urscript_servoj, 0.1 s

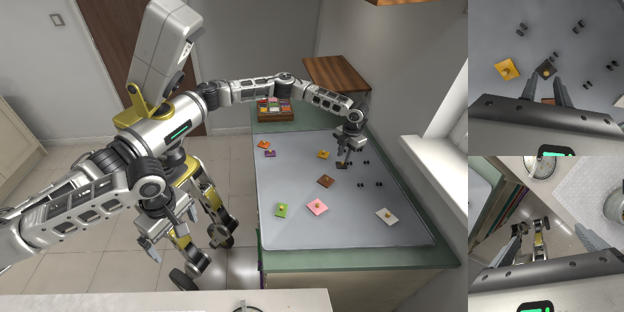R joints 130 65 -106 126 -64 97 -119, 320 -244 243, 0 0 -100, 0 -100 0, 110. L joints 88 50 -98 54 95 -82 64, 544 437 60, 0 0 -100, 87 -49 0, 31. Torso joints 413. Base. Camera 634 -375 753, -47 57 -67, 82 57 -8
servoj([2.2767, 1.1280, -1.8463, 2.1968, -1.1177, 1.6974, -2.0854]) # right
rq_move(0) # right
servoj([1.5439, 0.8685, -1.7121, 0.9395, 1.6550, -1.4257, 1.1196]) # left
rq_move(184) # left
set_torso([0.413])
set_base([0.000, 0.000, 0.0000])

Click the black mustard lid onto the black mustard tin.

servoj([1.5014, 0.8569, -1.7097, 0.9222, 1.6446, -1.3889, 1.0547]) # left
set_base([0.000, 0.000, -0.0001])
